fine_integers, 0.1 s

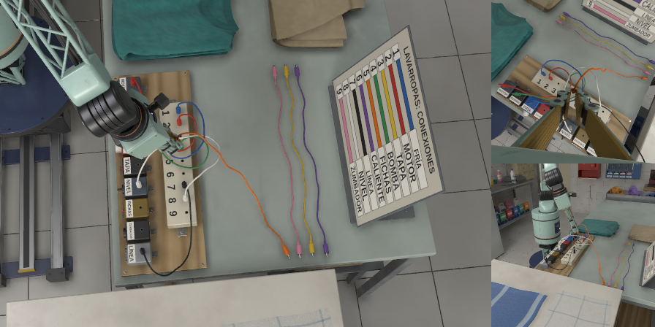R 593 -631 191, 32 14 -94, 41 -91 0, 11. Base. Camera 645 -1233 1686, 7 33 -94, 99 -11 4
59282,-63057,19085,-29563,-6286,-5272,1123,0,0,0

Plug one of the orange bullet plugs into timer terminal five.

60452,-63388,17385,-29381,-6198,-5296,0,4,-13,2
